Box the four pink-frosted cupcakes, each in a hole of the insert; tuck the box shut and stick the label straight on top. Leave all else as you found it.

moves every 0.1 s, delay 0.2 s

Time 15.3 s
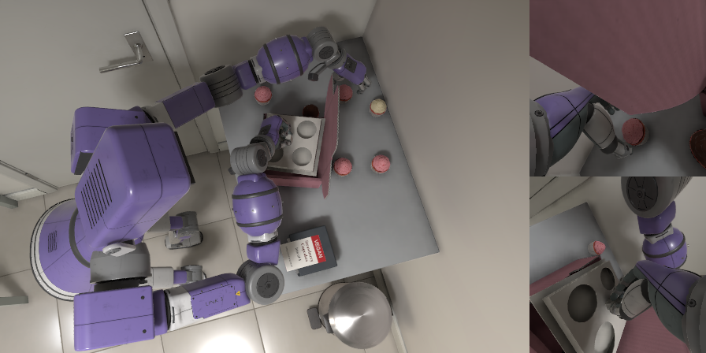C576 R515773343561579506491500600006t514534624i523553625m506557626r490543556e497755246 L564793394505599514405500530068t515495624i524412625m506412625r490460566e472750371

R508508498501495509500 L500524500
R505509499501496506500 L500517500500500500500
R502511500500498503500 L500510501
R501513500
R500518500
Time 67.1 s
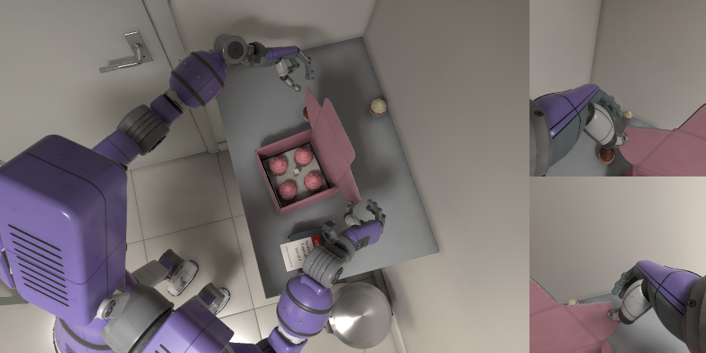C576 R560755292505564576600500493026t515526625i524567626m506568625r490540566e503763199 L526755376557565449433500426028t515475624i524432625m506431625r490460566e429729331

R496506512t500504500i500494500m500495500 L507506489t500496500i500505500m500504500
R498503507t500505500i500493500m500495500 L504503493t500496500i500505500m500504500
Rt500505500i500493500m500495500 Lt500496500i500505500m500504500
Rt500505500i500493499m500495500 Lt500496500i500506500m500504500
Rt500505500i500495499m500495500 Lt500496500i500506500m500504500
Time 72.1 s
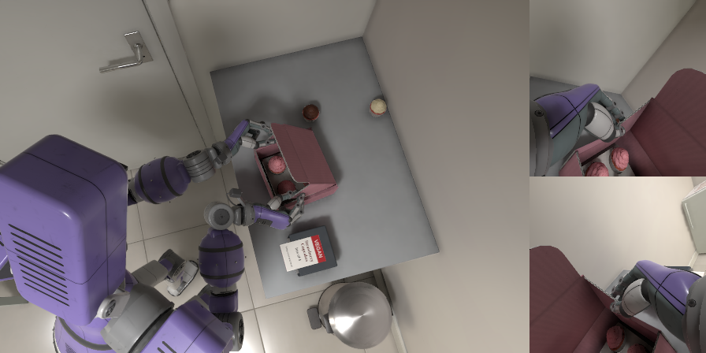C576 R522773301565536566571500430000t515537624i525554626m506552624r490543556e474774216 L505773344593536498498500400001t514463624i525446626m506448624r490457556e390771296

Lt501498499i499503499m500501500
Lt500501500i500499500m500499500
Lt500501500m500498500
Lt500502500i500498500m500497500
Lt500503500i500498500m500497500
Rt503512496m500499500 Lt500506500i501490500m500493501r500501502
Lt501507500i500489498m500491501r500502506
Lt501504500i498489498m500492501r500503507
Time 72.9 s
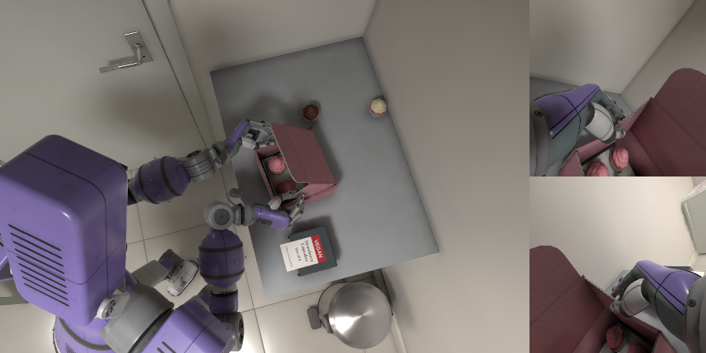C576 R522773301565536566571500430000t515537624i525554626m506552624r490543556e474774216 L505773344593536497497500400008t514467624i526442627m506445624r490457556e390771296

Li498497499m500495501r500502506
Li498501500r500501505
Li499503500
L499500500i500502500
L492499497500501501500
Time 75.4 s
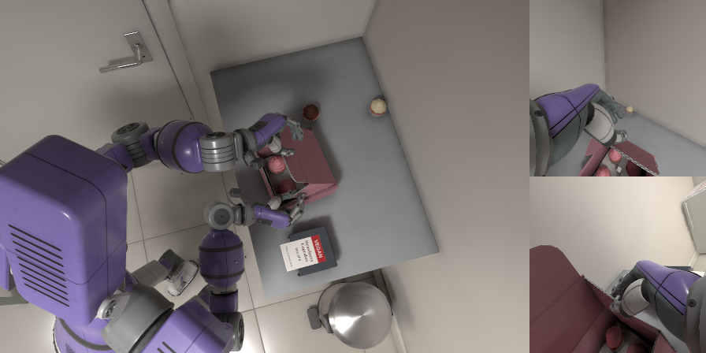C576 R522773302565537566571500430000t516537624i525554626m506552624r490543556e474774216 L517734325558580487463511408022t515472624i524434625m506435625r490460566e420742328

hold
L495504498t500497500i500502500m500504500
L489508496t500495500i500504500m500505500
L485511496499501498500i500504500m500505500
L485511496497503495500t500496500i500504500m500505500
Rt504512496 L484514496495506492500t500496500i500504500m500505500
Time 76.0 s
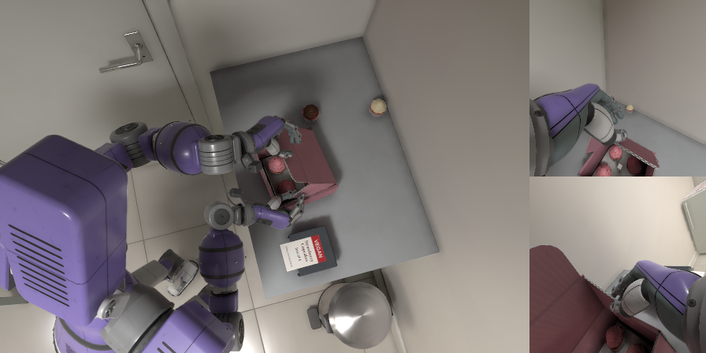C576 R522773302565537566572500430000t516537624i525554626m506552624r490543556e474774216 L515736324558580486463511408017t515469624i524436625m506438626r490460566e418743328

L484517496494509490500t499496500i500504500m500505500
L484522497493509488500t498497500i500505500m500506499
L486526497491507486500t497497500i500505500m500506499
Rt505513496m500498498 L490529498490503485500t498497500i500505500m500504500e457520482
L494530499490499486500t499496500i500505500
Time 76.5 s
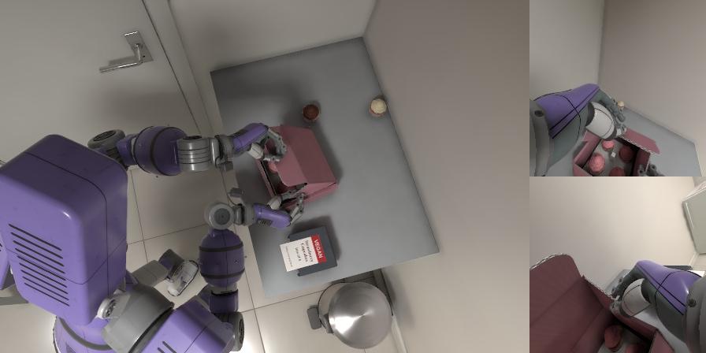C576 R522774302565537566572500430000t515537624i525553626m506552624r490543556e474774216 L507744321568568472454509412003t517461624i524442625m506446625r490460566e400753326

L499530500491498486500t499500500i499501500m500501500
L503526501492497487500t500495498i499503499m500504498r500500499
L504521501493497491500t501489496i498505498m499506497r500500497
L503515501495498494500t501487496i499506498m499507497
L502508501t501488496r500500497
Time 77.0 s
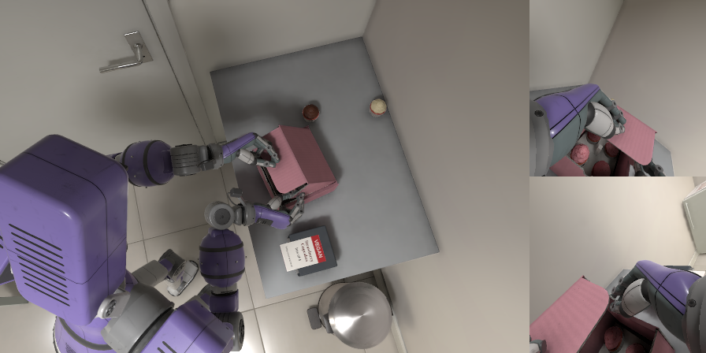C576 R523774302565537566572500430000t516537624i525552626m506551623r490543556e475774216 L505756321583542463456506410000t515459624i523448625m506449625r490460566e384763313

Ri496488495m500500501 Lt500497499i500501499m500502499r500500497
Li500501500m500501500
L501502500r500499498
Rt504509497i497491496 Lt500497499
Rt501503499i499497499
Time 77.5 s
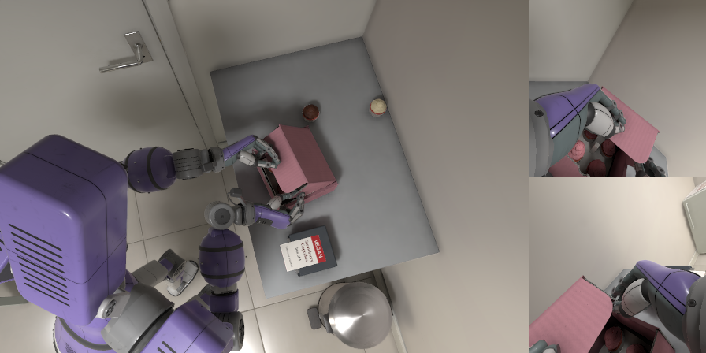C576 R523774302565537567572500430000t516537625i525552626m506551624r490543556e475774216 L506760321585536462458505409000t515458624i524448625m506451625r490460561e383765309

Rt500499500i500501500m500501500 Lm500501499
Rt500499500i500501500m500502500 Li499501499r500500501
Rt500498500i500502500m500503500
Rt500498500i500502500m500503500
Rt500495500i500507500m500506501r500499502
Rt500490500i500513500m500512501r500499505
Rt500486500i500516499m500517501r500499505
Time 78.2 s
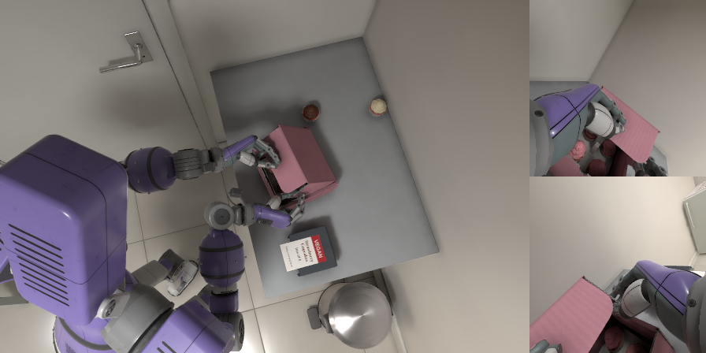C576 R522773302565537567572500431006t515534625i525556626m506555624r490543556e475774216 L506760321585536462458505409000t515458624i523448625m506450625r490459561e383766309

Rt500483500i499517500m500519501r500499505
Rt500482500i499517500m500519501r500499505
Rt500482500i499518500m500518500r500499504
Rt500482500i500518500m500518500r500499503
Rt500484499i500516499m500516499 Lt501497499m499500500
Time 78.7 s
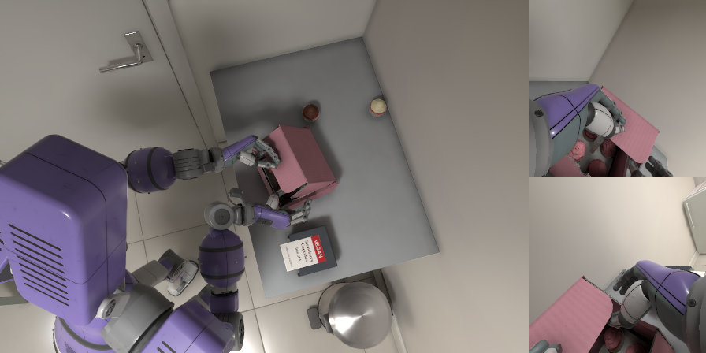C576 R522774302565537567572500431053t515512625i524580626m506580626r490541564e475774216 L506760321585536463458505409000t515458624i523448625m506450624r490459561e383766309

Rt500491500m500510500
Rt500496500m500505500
R499500499 Lt500497499
R492500495 Lm500501500
R484500491
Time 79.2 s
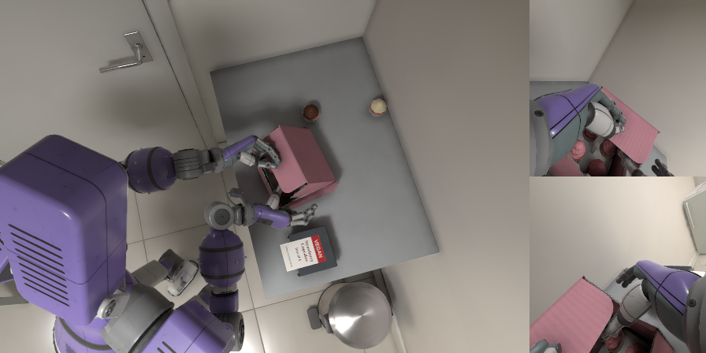C576 R522774302565537567572500430090t515494625i524599625m506599625r490541566e475774216 L506760321585536462458505409000t516458624i523448625m505450625r490459561e383766309

R484498486499499502500
R493495483498497505500 Lm501501500
R517492482496494510500e515497481
R541487483494491514500e532494483
R553484484493489515500e540491486
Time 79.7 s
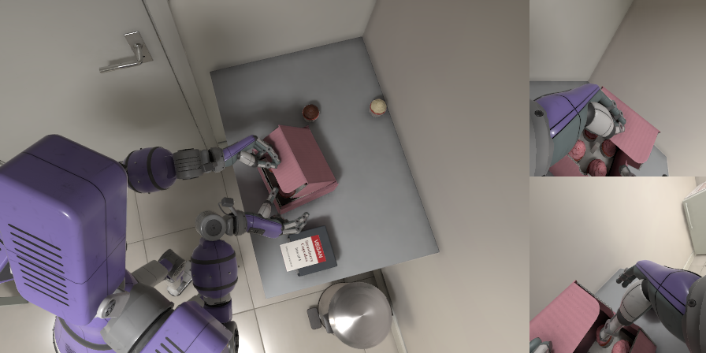C576 R517772295560542568574502433090t515494625i524599625m506599626r490541566e472775210 L506760321585536463458505409000t515458624i523448625m506451625r490459561e383766309

R553484485492489516500e542488491 Lt500496499
R553484488491487517500e546484497 Lt500497499
R550487494491485518500e547481503 Lm499500500
R543491505492483519500e545480513
R531495517492481519500e539479523
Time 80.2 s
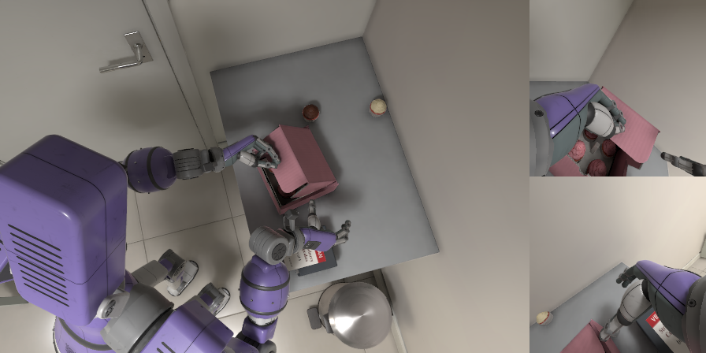C576 R544765287528566570584518449090t515494625i524599625m506599626r490541566e493769203 L506760321585536463458505409000t516458624i523448625m506451625r490459561e383765309

R517502531493480518500e531480531
R506507542494479516500 Lt500496499m500501499
R495513548495480514500
R488515551496481513500
R485516553497482512500
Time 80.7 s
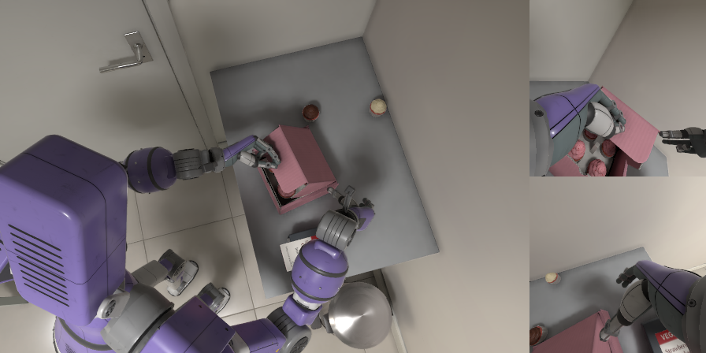C576 R554765301479576561588542478090t515494625i524599625m506599626r490541566e512758217 L506760321585536463458505409000t515458624i523448625m506451625r490459561e383765309

R484516553497482511500 Lt500497499
R485516549497483510500
R486515543497486509500
R489512533498489507500
R492508522499493504500
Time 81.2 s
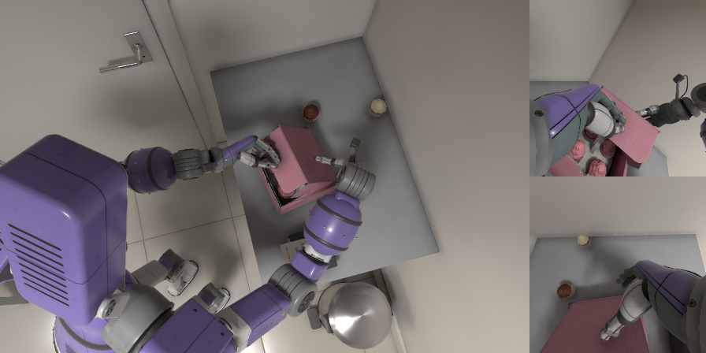C576 R546773328444571544580560504090t515494625i524599625m506599626r490541566e516748241 L506760321585536463458505409000t516458624i523448625m506451624r490459561e383766309

R495505511499497502500
hold
R499501501500500499500
hold
hold
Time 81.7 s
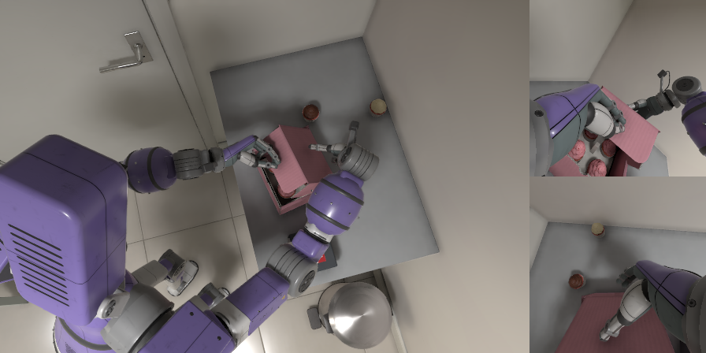C576 R543775336436568537575565510090t515494625i524599625m506599626r490541566e515740252 L506760321585536463458505409000t516458624i523448625m506451624r490459561e383766309

R497504499 L500501500500498500500
R494506498 L500501499500495501500
R494506497 L500503499500496500500
R496505498 L501506500499498498500
R498509499 L499513499499496499500
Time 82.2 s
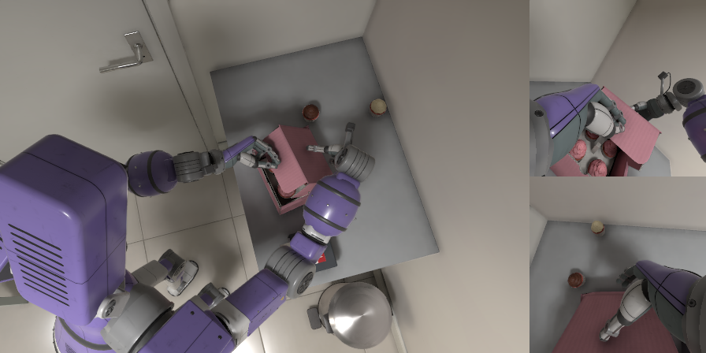C576 R541777335437568537576565510090t515494625i524599625m506599626r490541566e514742251 L506760321587537466462505408000t516458624i523448625m506451624r490459561e384767307

R498513500 L497518498500494500500
R498513499500499500500t498502500 L497519497501492502500
R498510499 L498519498501491502500
R495504498501500497500t498503499 L499517498501491503500e506508471
R492500496503500494500 L499517498501491503500e506506473
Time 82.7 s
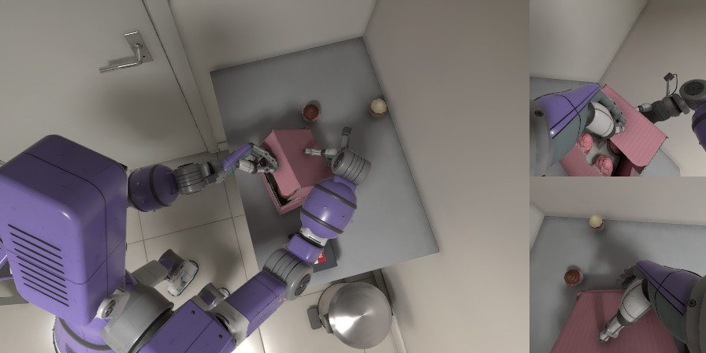C576 R540782335436568537575565511091t516493624i524599625m506599626r490541566e513745250 L505768320590537475472505404000t516458624i523448625m506451624r490459561e384771296

R491500496503500493500t498501499 L499517498501494502500e504505476
R492501497503500492500 L498517498500497501500e501503483
R494502498504500493500 L498517498500498501500e499501488
R496503498504500493500t497498500 L498515499
R497504498503500493500 L498514499
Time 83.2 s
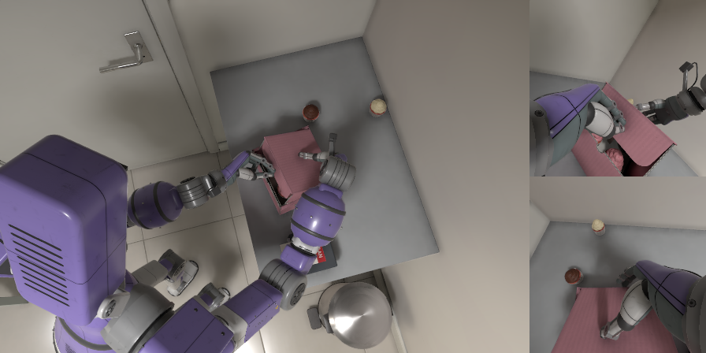C576 R537783333445573540582555513088t516496624i524599625m506600625r490541566e510751244 L503777320590540486482505402000t515458624i523450624m506451625r490459561e385774282

R496504499503500492500t497498500m500498500 L498514499
R496503499504500492500 L497513498t500497499
R497503499503500493500t497498500 L496511498
R498502499502500496500 L498506499
Rm499498500
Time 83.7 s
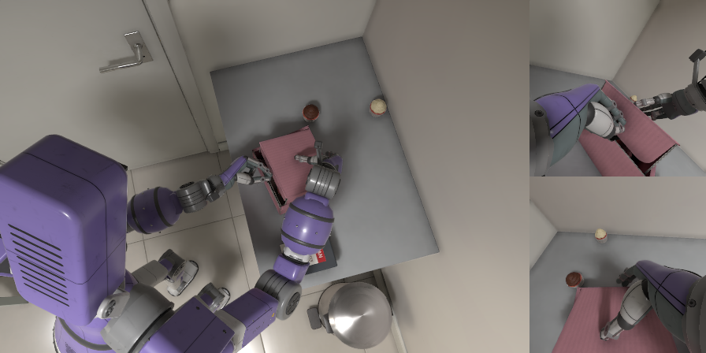C576 R535784332454577545589544516090t515495624i524599625m507600625r490541566e507756238 L502784319590541486483505402000t515459624i523450624m506451625r490459561e383775278

hold
Rm499497500
Rt498500500m500497500 L500500500
L496499498
Rm500497500 L491497496
R499502500499499497500 L485494495
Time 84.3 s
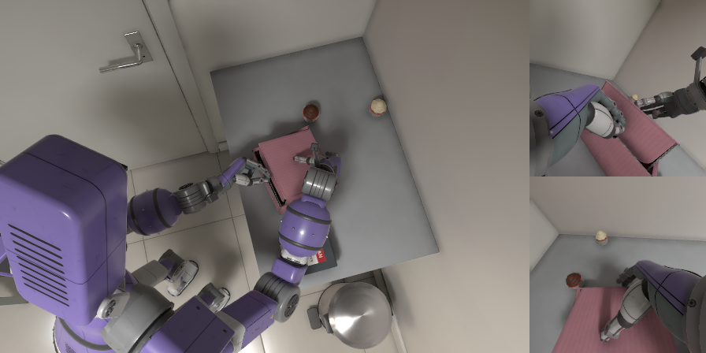C576 R535784332457577547590540517091t515494624i524599625m506600625r490541566e507757237 L501785318590540486483505402000t515459624i523450624m506451625r490459561e382775277

R499503500498498493500 L481492495
R498504500497498489500t498502500 L487495497i500501500
R497505500496497486500
R497505500495497484500t498503500
R497505500495498484500
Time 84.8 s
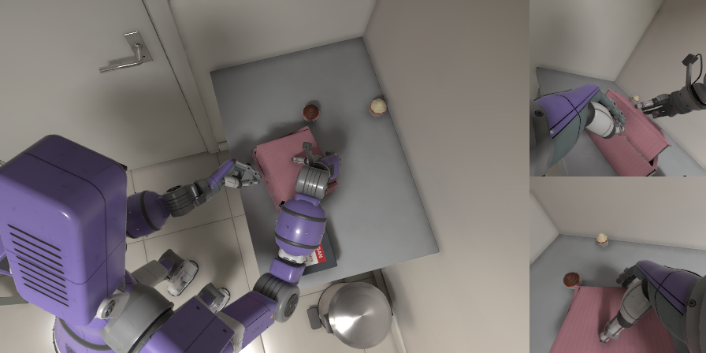C576 R535785332465583543594530518092t515492624i524599625m506599625r490541566e506758237 L493783316590541487483505402000t515458624i523448625m506451625r490459561e375774275

R497505500495498484500t498504501m500499501e500501500
R498505500495498486500t498505501
R499507500497499489500t497505501
R499507500499500492500
R500505500500500495500 L500500500
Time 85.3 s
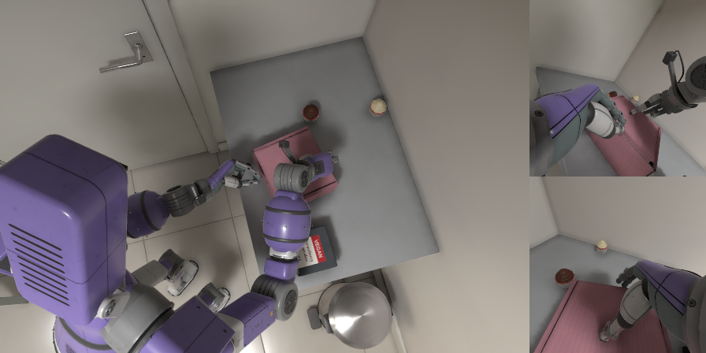C576 R534788332485593534598508520091t515493624i524599625m506598626r490541566e506758237 L493783316590540486483505402000t515458624i524448625m506451625r490459561e375774275

hold
R502500500t498505501m500500499
R503497500
R504493501
R503492501t500501500m500501500 Lt500497499
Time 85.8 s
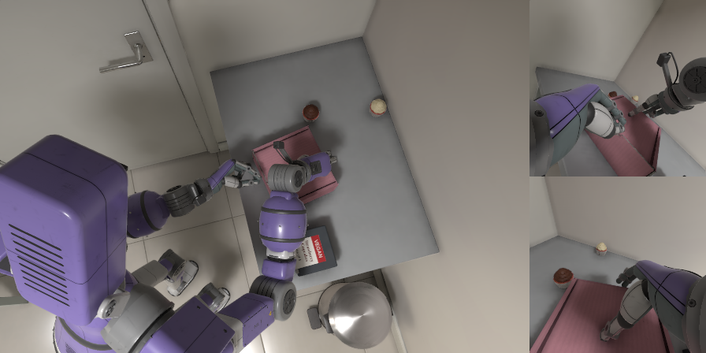C576 R534789332492594533598501521089t514495625i524599625m506598625r490541566e505759237 L494783316590540486483505402000t515458624i524448625m506451625r490459561e375774275

Rt502497499 Lt500496499
hold
hold
Lt500497499
hold
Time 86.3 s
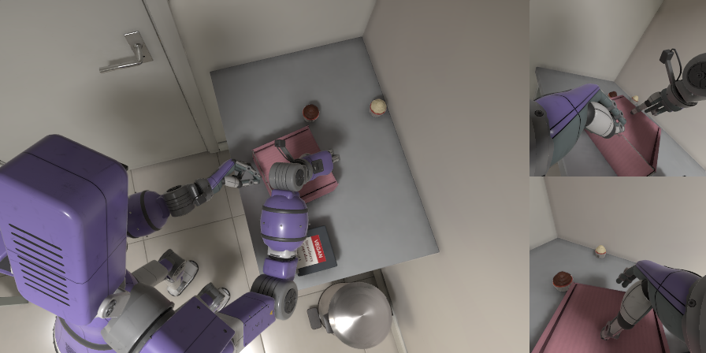C576 R535786332493594534598500521089t515495624i524599625m506599625r490541566e506758237 L494783316590540486483505402000t515458624i524448625m506450625r490459561e375774275

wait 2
R501491497t500507500i500493500m500494500 L499499504501504502500
R501483492500500499500t500512500i500487500m500489500 L497496508503508504500
R498480481505501495500t500513500i500487500m500488500 L496493512505513506500
R492484468509502490500t500513500i500487500m500488500e501512459 L495492514506516508500e484476573
R487488456513502486500t500513500i500487500m500488500e496515442 L494490517508519510500e485464581
R483494450514502483500t500511500i500493500m500488500e489515434 L494490518508521511500
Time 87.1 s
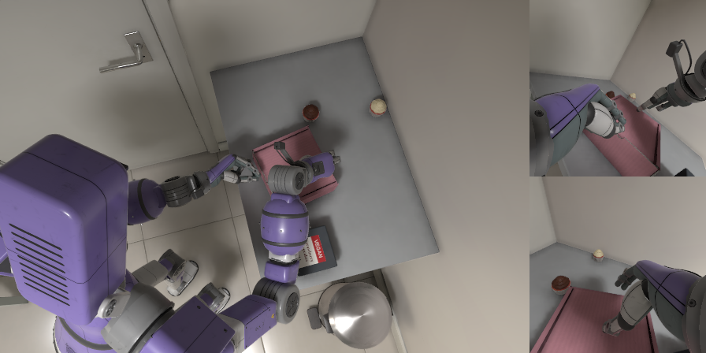C576 R535780328496593536598497520068t515505624i524587625m506589625r490541566e507759233 L493782319586546478472508404000t515458624i524448625m506450625r490459561e371771290

R481501450511503481500t500503500i500495500m500495500e484511437 L494490519508522511500
R479505450507504480500t500502500i500497500m500496500e481506444 L493490520508522511500
R477510453501504480500t500499500i500499500m500499500e480503455 L493489520508521511500
R477516455495505480500t500505499i500498500m500497499r500500499e479502465 L494490519508521511500
R477519456492507480500t500499500i500501500m500499500r500500501e478502472 L495491517507519510500
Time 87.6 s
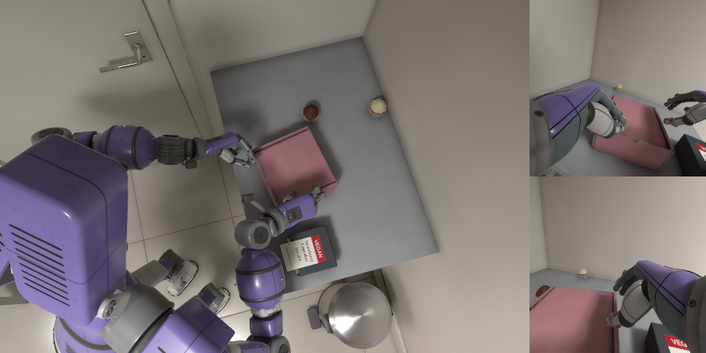C576 R527777303527580553592462511043t515517624i524575625m506576625r490541566e500765201 L489777328562566458436513425000t515458624i524448625m506450625r490459561e368746330

R477520456491507479500t500504500i500498500m500498500r500499500e478501476 L496491516507516508500
R477520457490507479500t500500501i500499500m500500501r500500501e479501479 L497493510505512506500
R477520457490507480500t500504500i500498500m500499500r500500499e479501482 L498495506503509505500
R479518462491506482500t500499500i500501500m500501500r500500501e481500486 L499498503
R481517466492506483500t500499500i500501500e483500490 L500499501
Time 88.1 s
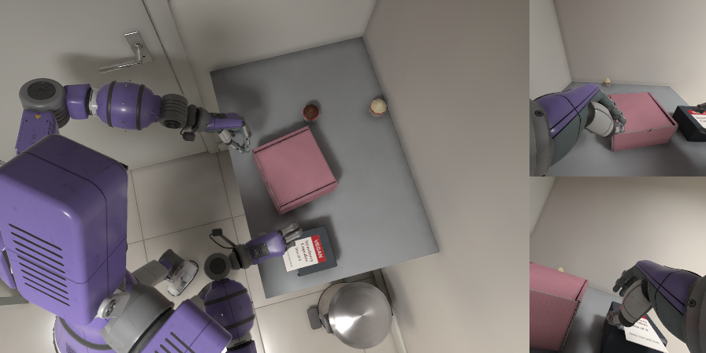C576 R516785280559571540574434509039t515520624i524574625m506573625r490540566e489766185 L485773336538579452415509448000t515458624i524448625m506450625r490459561e373721345

R486513474494505487500 L500499500500501500500
R491509483496503492500
R495505491r500500499 L501500500
R499501498
hold
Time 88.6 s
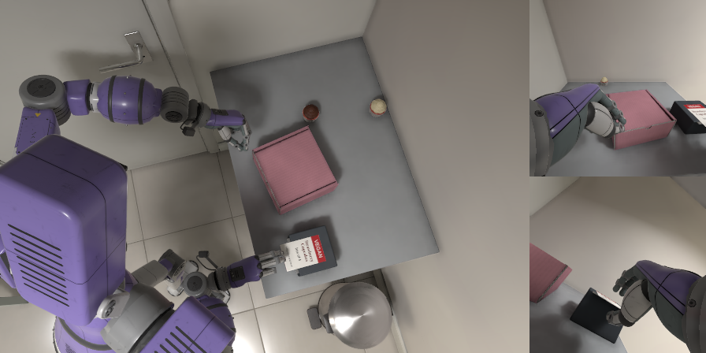C576 R507793261581553523552415513039t515520624i524574625m506574625r490540567e481766179 L484772337532581451411507454000t515458624i524448625m506450625r490459561e374719346

hold
R506501502t500503500i500498500m500497500
R512502503499501499500t500505500i500496500m500495500
R514503504t500505500i500496500m500495500
R514502504500500500500t500505500i500496500m500495500
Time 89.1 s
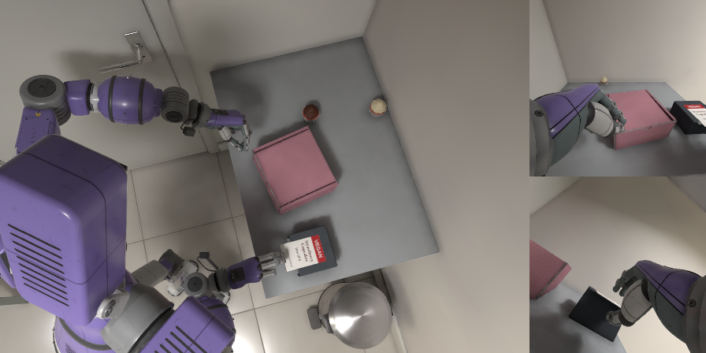C576 R508794261582553522551415514037t515521625i524573625m506573625r490540566e481766179 L484772337532581451411507454000t515458624i524448625m506450625r490459561e375720346

R513501504t500504500i500496500m500495500
R511501503t500504500i500496500m500495500
Rt500505500i500496500m500495500
Rt500505500i500496500m500495500
R500500500t500504500i500496500m500495500
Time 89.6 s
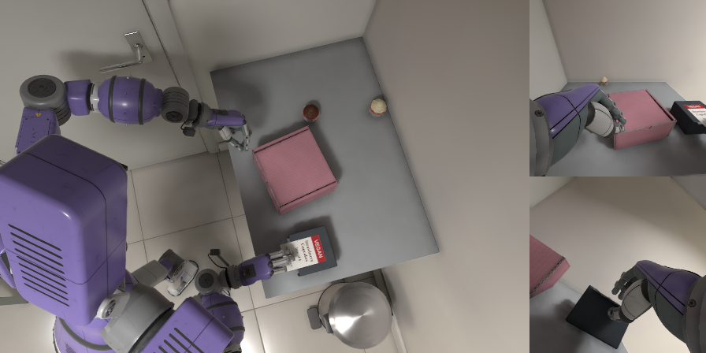C576 R515795262582553521551415514023t515528625i524566625m506565625r490540566e484766181 L485772337532581451411507454000t515458624i524448625m506450625r490459561e375720346

Rt500505500i500496500m500495500
Rt500505500i500496500m500495500
Rt500505500i500496500m500495500
Rt500505500i500495500m500495500
Rt500505500i500495500m500495500
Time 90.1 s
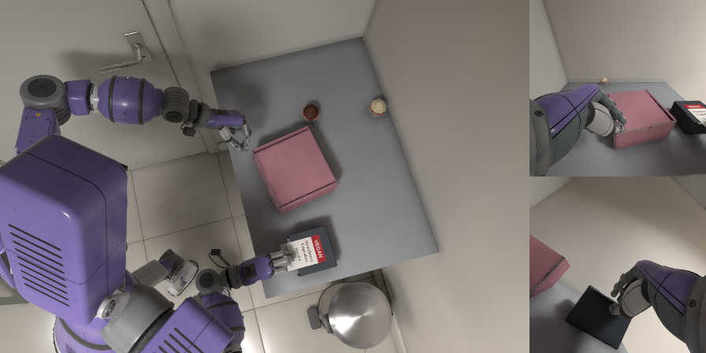C576 R515795262582553521551415514008t515535625i524560625m506557625r490540566e484766181 L485772337532581451411507454000t515458624i524448625m506450625r490459561e375720346

Rt500506499i500495500m500500499
Rt500501499i500495500
Rt500503499i500499500m500497499
Rt500507498i499498498m500494498r500500499
Rt500511497i499498498m500494498r500500497
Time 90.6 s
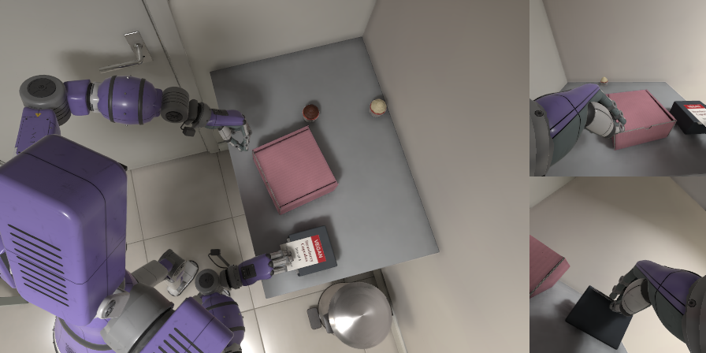C576 R515795262582553521551415514003t515538625i524555626m506556625r490540566e484765181 L484772337532581451411507454000t515458624i524448625m506450625r490459561e375720346

Ri499497499
Rt500508498i499496499m499493497r500500497
R502498501t500506498r500500497
R503494501
R504491501t501506498r500500497
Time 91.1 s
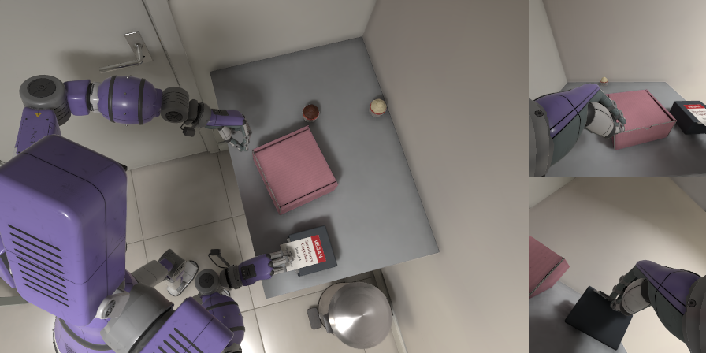C576 R515794262582552521551415514000t515541624i524555625m507555626r490540562e484765181 L484772337532581451411507454000t515458624i524448625m506450625r490459561e375720346

R504489501
R503486501
R502484501r500501499
R502481501e508497498
R501476501
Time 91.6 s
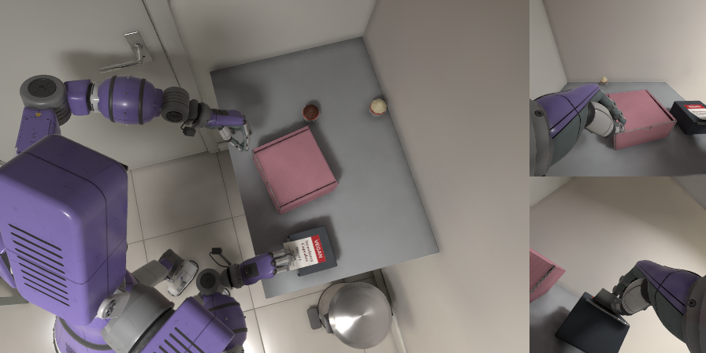C576 R517788263582553521551415514000t515542624i524554625m506553625r490540559e486764179 L485772337532581451411507454000t515458624i524448625m506450625r490459561e375720346

R501472504r500501499
R501470509501499499500
R500477525502496498500
R499485541503494497500
R499492550504493497500e502513537
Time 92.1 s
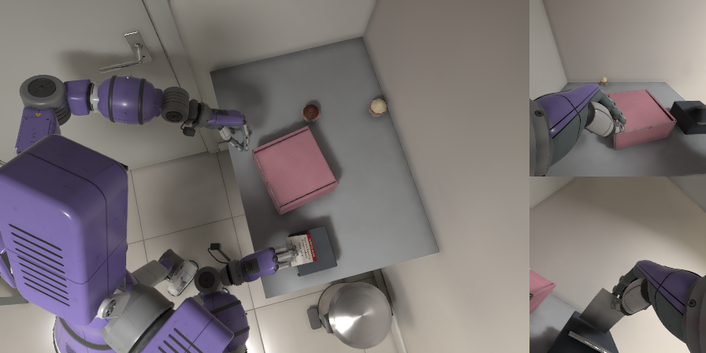C576 R517774266582552523550415514000t515542624i524554625m506553625r490542557e489763179 L484772337532581451411507454000t515458624i524448625m506450625r490459561e375720346

R499495553504493497500e502511541
R499496553503495498500e498510543
R499497553501497499500e495509546
R499498554500498499500e494507548
R499498553500498500500e494503547
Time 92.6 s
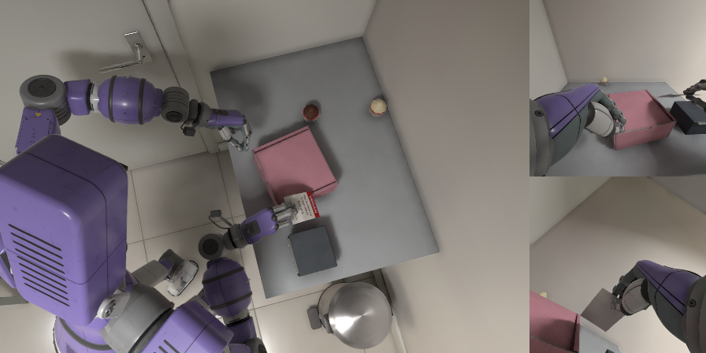C576 R517770292582547534545412514000t515542624i524554625m506553625r490542557e489770199 L485772337532581451411507454000t515458624i524448625m506450625r490459561e375720346

R499498549
R499498543
R499499532
R500499522501499500500
R500500510
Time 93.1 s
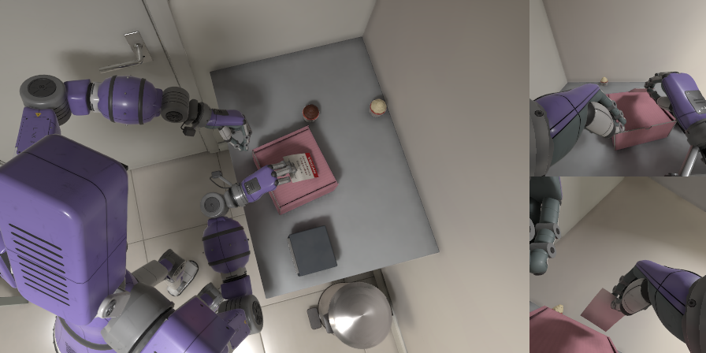C576 R517768321582546535544411514000t515542624i524554625m506553625r490542557e485771225 L484772337532581451411507454000t515458624i524448625m506450625r490459561e375720346

hold
R500500500
hold
R500501500499499500500
R500504499498498499500t501505499m500494497
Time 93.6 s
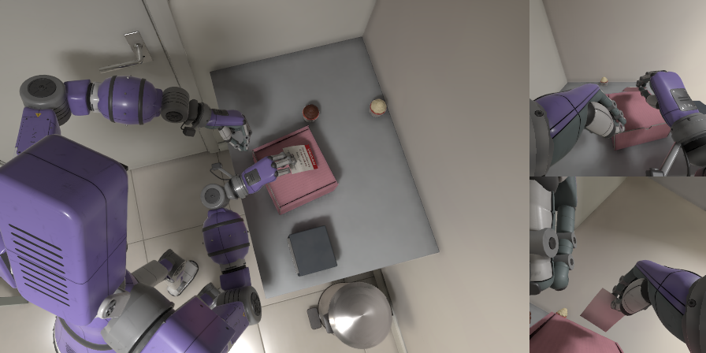C576 R517768325581546536544411514000t515542624i524554625m506553625r490542557e484770230 L484772337532581451411507454000t515458624i524448625m506450625r490459561e375720346

R499508498496496498500 L501500499
R499510498496495498500 L509502499
R499511499496495499500 L519504498
R499512499498497499500 L529506498
R498511499 L537507497
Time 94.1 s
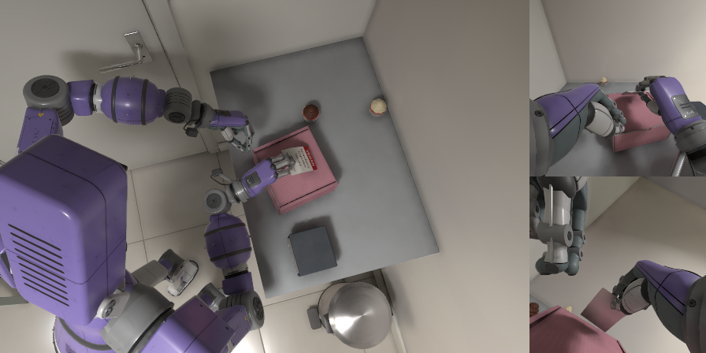C576 R516772325580546539540411521000t515541624i524554625m507552625r490542557e486770227 L487773337532581451411507454000t515458624i524448625m506450625r490459561e376720346

R496511498500500498500 L541508497
R493511497501500497500 L543508497
R493511497502500497500 L544508497501499500500
R494512497502500497500 L543508497
R494513497501500497500t501509497m499498499 L541510496e542504488
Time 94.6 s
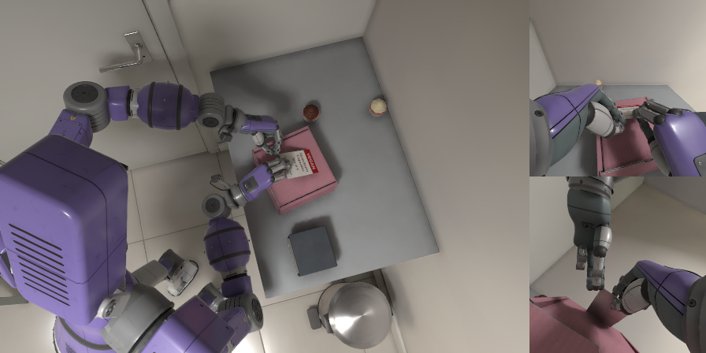C576 R514778324581543540537410522000t515540625i524554625m507551624r490542557e485771226 L508777335531581451411507454000t515458624i523449625m506450625r490459561e396726345

R495513498501500497500 L537511496
R495513498501500497500t499508497i499495498 L526513495
R496511498501500498500t499505498 L512518494t501493498i499502499m500503499r500500499
R498506499t498503499i500498499 L504516496r500499498
Rm500497499 L502512498
